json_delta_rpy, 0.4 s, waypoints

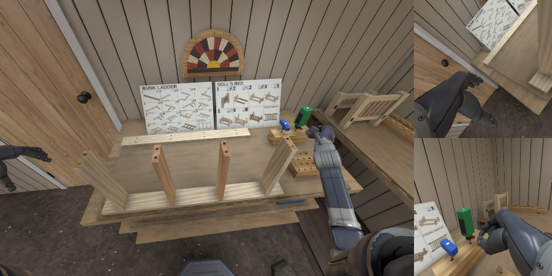R 604 -525 1008, 82 0 -57, 29 -86 41, 0, tips 16 39 121, 17 51 121, 6 44 73, -10 40 65, -21 39 58. L 419 548 1063, 0 0 -100, -95 30 0, 94, tips 15 8 124, 21 -102 126, 4 -101 125, -12 -102 121, -28 -100 105. Base. Head -4 45. Camera 114 -5 1485, 70 -5 -71, -7 -100 0

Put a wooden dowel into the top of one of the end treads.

{"right": {"position": {"x": -36.1, "y": 15.0, "z": 1.4}, "rotation": {"roll": -13.5, "pitch": 21.0, "yaw": 10.8}, "grip": 0.08, "thumb": {"thumb_x": -1.2, "thumb_y": -8.5, "thumb_z": 3.4}, "index": {"index_x": -2.4, "index_y": 13.0, "index_z": 4.2}, "middle": {"middle_x": 0.0, "middle_y": 0.0, "middle_z": 1.0}, "ring": {"ring_x": 0.0, "ring_y": 0.0, "ring_z": 2.0}, "little": {"little_x": 0.0, "little_y": 0.0, "little_z": 1.0}}, "left": {"position": {"x": 0.0, "y": 0.1, "z": 0.2}, "thumb": {"thumb_x": 0.0, "thumb_y": 0.4, "thumb_z": 0.1}, "index": {"index_x": 0.1, "index_y": 0.1, "index_z": 0.0}, "middle": {"middle_x": 0.1, "middle_y": 0.4, "middle_z": 0.2}, "ring": {"ring_x": 0.1, "ring_y": -0.1, "ring_z": -0.2}, "little": {"little_x": -0.4, "little_y": -1.1, "little_z": -0.1}}}
